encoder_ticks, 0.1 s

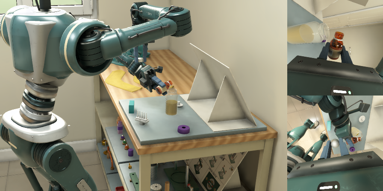R joints 104 25 -94 101 -78 90 -167, 426 -60 263, 0 -1 -100, 89 -46 0, 25. L joints 83 7 -123 70 32 39 -63, 460 -165 148, -14 -97 -20, -40 -13 91, 35. Torso joints 427. Base. Camera -643 -1168 692, 65 67 -36, 72 -70 1
3226,2336,979,3198,1164,3074,148,25,2997,2128,648,2842,2414,2492,1333,35,427,0,0,2048

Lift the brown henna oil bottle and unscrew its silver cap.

3227,2336,979,3198,1164,3074,148,19,2996,2129,649,2842,2414,2492,1332,28,428,0,0,2048
